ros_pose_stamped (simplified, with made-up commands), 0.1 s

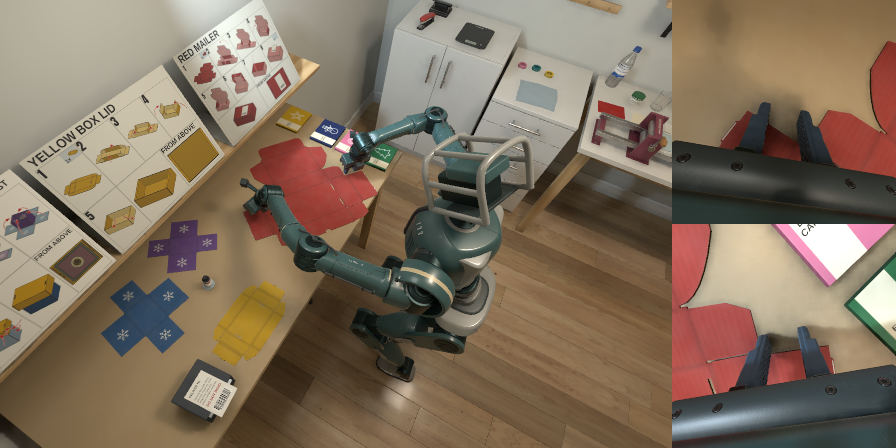R 485 -255 814, 23 -15 -96, -56 -83 0, 32. L 724 99 816, 60 -10 -80, -17 -99 -1, 32. Base. Camera 102 705 1957, 22 -51 -83, -88 -48 6
right_pose: {position: {x: 0.4847, y: -0.2553, z: 0.8143}, orientation: {x: 0.947, y: -0.290, z: 0.132, w: 0.040}}
right_gripper: {position: 0.0319}
left_pose: {position: {x: 0.7243, y: 0.0988, z: 0.8157}, orientation: {x: 0.944, y: -0.080, z: 0.318, w: 0.024}}
left_gripper: {position: 0.0318}
base: {forward: 0.0000, left: 0.0000, turn_left: 0.000}

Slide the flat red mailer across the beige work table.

right_pose: {position: {x: 0.4810, y: -0.2481, z: 0.8123}, orientation: {x: 0.952, y: -0.277, z: 0.127, w: 0.040}}
right_gripper: {position: 0.0321}
left_pose: {position: {x: 0.7135, y: 0.1065, z: 0.8148}, orientation: {x: 0.947, y: -0.076, z: 0.313, w: 0.023}}
base: {forward: -0.0002, left: 0.0003, turn_left: 0.001}
